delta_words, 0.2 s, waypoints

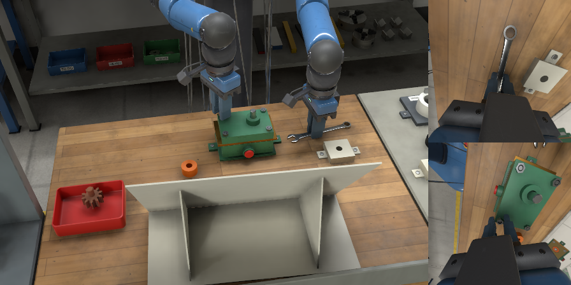R -13 748 878, 0 100 0, 59 0 -81, 20. L 223 827 881, 0 100 -1, 27 -1 -96, 13. Base. Camera 839, -3 70 72, 100 4 0

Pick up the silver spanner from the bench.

R right 0 ccw 27 close 20 L right 0 close 13 B500500500
